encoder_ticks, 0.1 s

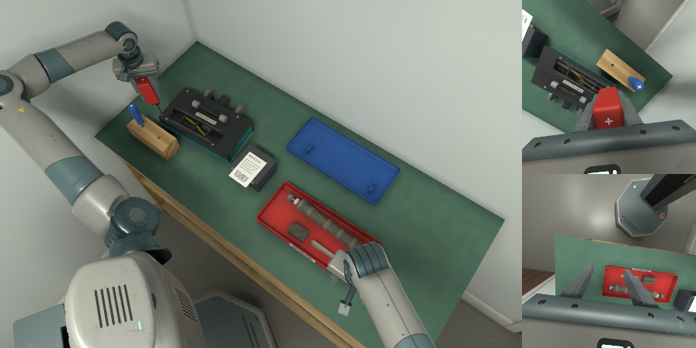R joints 113 22 -105 114 -73 76 -124, 503 -41 263, 0 0 -100, -51 86 0, 72. L joints 56 125 -74 101 107 -73 52, 183 774 230, 2 1 -100, -97 25 -1, 42. Torso joints 747. Base. Camera 299 -163 1297, 10 44 -89, 93 -35 -7
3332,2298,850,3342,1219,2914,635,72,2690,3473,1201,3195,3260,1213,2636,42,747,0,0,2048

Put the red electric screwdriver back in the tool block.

3332,2299,849,3342,1219,2913,635,72,2726,3520,1190,3278,3243,1198,2392,32,747,0,0,2048
